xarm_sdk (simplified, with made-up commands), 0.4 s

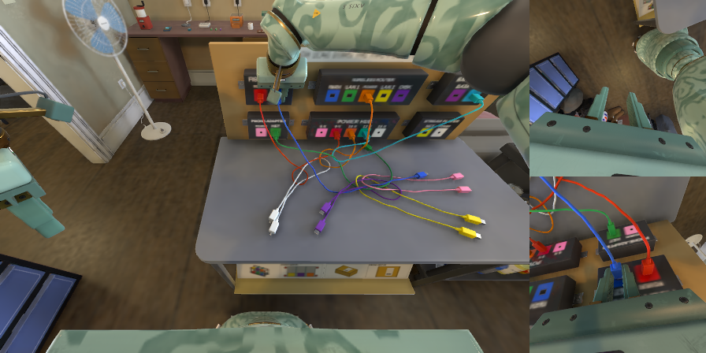R 657 -38 211, 51 0 -86, 0 100 0, 16. L 272 317 233, -17 12 -98, -58 -81 0, 34. Base. Head 0 51. Camera 154 0 477, 63 0 -78, 0 -100 0
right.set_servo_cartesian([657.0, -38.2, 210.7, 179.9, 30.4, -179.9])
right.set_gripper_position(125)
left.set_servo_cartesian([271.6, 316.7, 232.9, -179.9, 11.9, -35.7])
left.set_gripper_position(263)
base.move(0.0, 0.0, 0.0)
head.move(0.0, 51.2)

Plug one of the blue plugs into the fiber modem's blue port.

right.set_servo_cartesian([682.1, -38.6, 210.0, 180.0, 32.5, -179.9])
right.set_gripper_position(1)
left.set_servo_cartesian([271.4, 316.8, 232.8, -179.9, 12.0, -35.7])
base.move(-0.4, -0.1, 0.0)
